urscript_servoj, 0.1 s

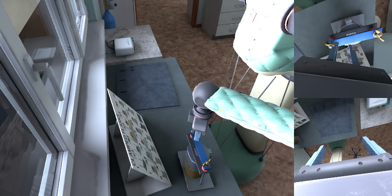R joints 99 61 -68 114 108 -115 59, 634 -333 609, 0 0 -100, 0 -100 0, 110. L joints 74 79 -86 131 80 -83 24, 546 393 224, 0 0 -100, 49 87 0, 27. Torso joints 768. Camera 792 830 882, -9 -72 -69, -99 17 -4
servoj([1.7334, 1.0581, -1.1826, 1.9956, 1.8801, -2.0072, 1.0228]) # right
rq_move(0) # right
servoj([1.2921, 1.3730, -1.4994, 2.2872, 1.3892, -1.4478, 0.4120]) # left
rq_move(193) # left
set_torso([0.768])

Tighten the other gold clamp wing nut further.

servoj([1.7331, 1.0575, -1.1830, 1.9945, 1.8795, -2.0074, 1.0222]) # right
servoj([1.2738, 1.4520, -1.4794, 2.2366, 1.4121, -1.4263, 0.4577]) # left
